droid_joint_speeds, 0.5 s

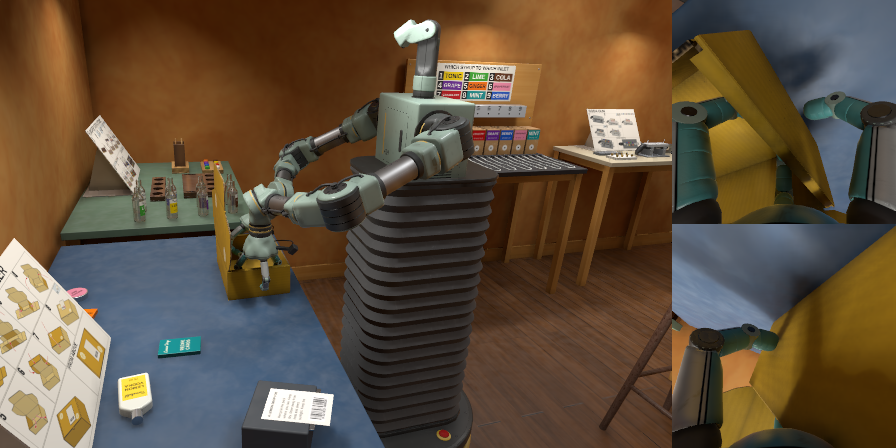R joints 56 35 -88 106 40 -83 14, 566 -136 33, 66 4 -75, -6 100 0, 5, tips 0 -14 132, 5 7 131, -6 7 130. L joints 70 24 -91 87 101 -96 7, 511 102 34, 0 0 -100, -6 100 0, 42, tips 0 30 133, 25 -14 133, -25 -14 133. Torso joints 424. Base. Camera 692 1283 660, -29 -89 -35, -95 30 5

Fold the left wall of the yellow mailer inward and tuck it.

[0.00, 0.00, 0.00, 0.00, 0.00, 0.00, 0.00, 0.96, 0.000, 0.000, 0.000, 0.000, 0.000, 0.000, 0.000, 0.000, 0.000, 0.15, 0.06, 0.04, 0.13, 0.19, -0.06, 0.06, 0.69, 0.000, 0.000, 0.000, 0.000, 0.000, 0.000, 0.000, 0.000, 0.000, 0.000, 0.000, 0.000, 0.000]
